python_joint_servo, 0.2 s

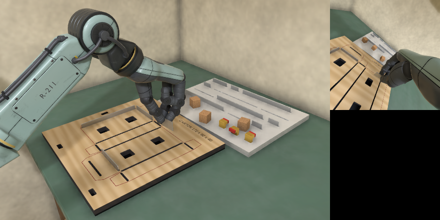R joints 9 16 108 -2 -83 -1, 663 -89 93, 6 -6 -100, 98 -16 7, 0, tips 20 48 148, 31 64 150, 8 65 149, -13 51 68. Torso joints 623. Base. Camera 239 -535 447, 61 63 -48, 70 -71 -5
arm.servo_j([0.164, 0.275, 1.886, -0.042, -1.446, -0.025])
arm.gripper.move(0.000)
arm.move_thumb(0.020, 0.048, 0.148)
arm.move_index(0.031, 0.064, 0.150)
arm.move_middle(0.008, 0.065, 0.149)
arm.move_ring(-0.013, 0.051, 0.068)
torso.move(0.623)
base.move(0.000, 0.000, 0.000)

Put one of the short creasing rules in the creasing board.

arm.servo_j([0.133, 0.161, 2.045, -0.078, -1.504, -0.008])
arm.move_thumb(0.021, 0.062, 0.143)
arm.move_index(0.029, 0.057, 0.147)
arm.move_middle(0.007, 0.058, 0.146)
